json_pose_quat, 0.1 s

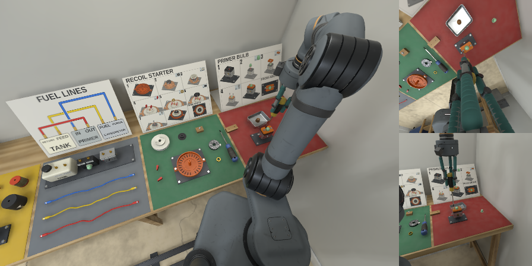R 546 34 255, 0 0 -100, 74 -67 0, 31. Camera 6 192 772, 51 18 -84, 33 -94 0
{"arm": {"position": [0.546, 0.034, 0.255], "rotation": [0.000, 0.914, 0.406, 0.001], "gripper": 0.031}}

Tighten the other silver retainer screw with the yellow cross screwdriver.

{"arm": {"position": [0.545, 0.034, 0.253], "rotation": [-0.004, 0.781, 0.625, 0.001], "gripper": 0.015}}
